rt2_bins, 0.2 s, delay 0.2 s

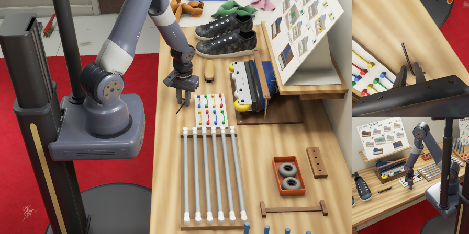R 319 211 12, -1 -1 -100, -90 43 0, 22. Base. Camera 326 -1271 1144, -2 78 -63, 100 0 -4

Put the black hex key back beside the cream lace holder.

0 127 129 148 128 128 128 204 128 128 128
